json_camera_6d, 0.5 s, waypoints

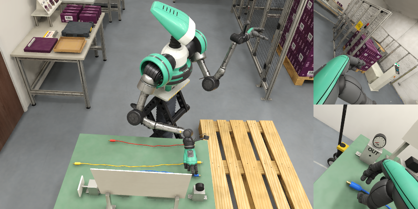R 218 383 1599, 13 83 55, -3 56 -83, 26, tips 15 26 124, 24 67 126, 6 68 125, -10 41 66, -22 40 59. L 689 -448 1758, 98 18 8, -6 67 -74, 96, tips 15 12 123, 21 -106 124, 4 -106 125, -13 -107 122, -28 -104 102. Base. Camera 1380, 3 -75 -66
{"right": {"position": [0.218, 0.383, 1.599], "rotation": [0.991, -0.090, -0.097, -0.031, 0.558, -0.829], "gripper": 0.026, "thumb": [0.015, 0.026, 0.124], "index": [0.024, 0.067, 0.126], "middle": [0.006, 0.068, 0.125], "ring": [-0.010, 0.041, 0.066], "little": [-0.022, 0.040, 0.059]}, "left": {"position": [0.689, -0.448, 1.758], "rotation": [0.184, -0.719, -0.671, -0.064, 0.672, -0.738], "gripper": 0.096, "thumb": [0.015, 0.012, 0.123], "index": [0.021, -0.106, 0.124], "middle": [0.004, -0.106, 0.125], "ring": [-0.013, -0.107, 0.122], "little": [-0.028, -0.104, 0.102]}, "base": [0.000, 0.000, 0.000]}

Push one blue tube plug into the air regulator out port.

{"right": {"position": [0.221, 0.420, 1.611], "rotation": [1.000, 0.001, -0.032, -0.023, 0.692, -0.721], "gripper": 0.027, "thumb": [0.015, 0.026, 0.124], "index": [0.024, 0.067, 0.126], "middle": [0.006, 0.068, 0.125], "ring": [-0.010, 0.041, 0.066], "little": [-0.022, 0.039, 0.059]}, "left": {"position": [0.689, -0.448, 1.758], "rotation": [0.184, -0.718, -0.671, -0.063, 0.672, -0.738], "gripper": 0.096, "thumb": [0.015, 0.012, 0.123], "index": [0.021, -0.106, 0.124], "middle": [0.004, -0.106, 0.125], "ring": [-0.013, -0.107, 0.122], "little": [-0.028, -0.104, 0.102]}, "base": [0.000, 0.000, 0.000]}
